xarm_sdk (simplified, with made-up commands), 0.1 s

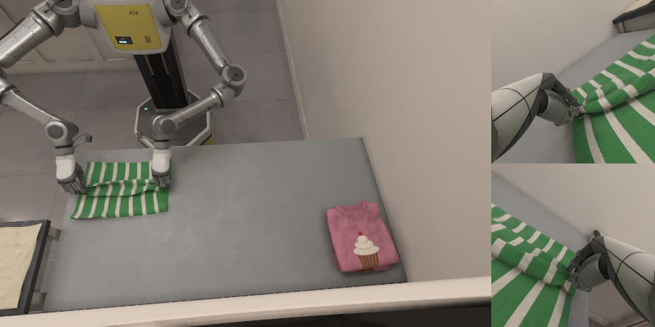R 761 -189 835, 26 6 -96, 97 1 26, 0, tips 18 48 131, 23 63 135, 6 61 135, -11 57 132. L 754 119 835, 26 -5 -96, -97 -1 -26, 0, tips 19 -52 131, 24 -63 137, 5 -57 135, -11 -53 132. Base. Camera 1191 397 1844, -44 6 -89, 7 100 3
right.set_servo_cartesian([760.5, -188.9, 835.0, 164.8, -3.0, 91.4])
right.set_gripper_position(0)
right.move_thumb(18.4, 48.2, 131.4)
right.move_index(23.5, 63.1, 134.9)
right.move_middle(6.3, 61.3, 134.8)
right.move_ring(-11.1, 57.0, 131.5)
left.set_servo_cartesian([753.5, 118.9, 834.5, -164.9, -3.0, -90.1])
left.set_gripper_position(0)
left.move_thumb(19.0, -51.8, 131.2)
left.move_index(24.4, -62.9, 136.9)
left.move_middle(4.8, -57.2, 134.7)
left.move_ring(-11.2, -52.7, 131.7)
base.move(0.0, 0.0, 0.0)

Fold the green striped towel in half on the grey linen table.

right.set_servo_cartesian([761.5, -189.2, 850.9, 164.8, -2.9, 91.3])
right.move_thumb(21.3, 73.5, 118.5)
right.move_index(21.7, 44.3, 126.8)
right.move_middle(6.1, 51.8, 130.3)
right.move_ring(-11.1, 56.9, 131.5)
left.set_servo_cartesian([756.0, 118.9, 850.5, -164.9, -3.0, -90.2])
left.move_thumb(21.0, -75.5, 118.3)
left.move_index(21.2, -38.5, 126.3)
left.move_middle(5.4, -48.9, 130.6)
left.move_ring(-11.2, -53.4, 131.7)
